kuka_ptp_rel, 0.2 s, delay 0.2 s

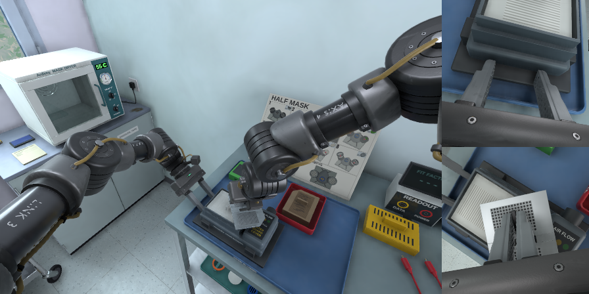R joints 113 1 -126 111 -50 -18 2, 543 -32 986, 46 11 -88, 23 -97 0, 5. L joints 83 9 -126 40 -36 71 -152, 600 88 889, -39 -67 -64, -86 51 0, 49. Torso joints 769. Base. Camera 134 6 1479, 79 6 -61, 7 -100 0

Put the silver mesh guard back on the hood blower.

R: PTP_REL {A1 -2.70, A2 2.24, A3 2.21, A4 -4.60, A5 4.31, A6 6.02, A7 -19.38}
R: GRIP(0.0)
L: PTP_REL {A1 -0.03, A2 -0.06, A3 -0.04, A4 -0.10, A5 0.03, A6 0.06, A7 0.02}
